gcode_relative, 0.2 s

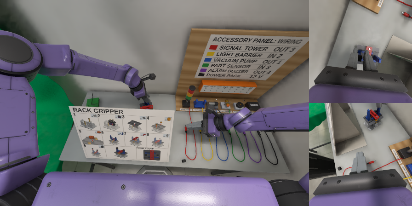R 342 -162 987, 15 69 -71, 98 -21 0, 0. L 519 53 955, 6 -34 -94, -98 -20 0, 20. Base. Head 1 58. Camera 120 2 1537, 54 1 -84, 3 -100 0

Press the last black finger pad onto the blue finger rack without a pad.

T1 G91 G1 X-3.9 Y-0.1 Z-2.0 A0.0 B0.0 C0.7 S0.4
T2 G91 G1 X0.4 Y0.0 Z2.8 A0.0 B0.0 C0.0 S27.2
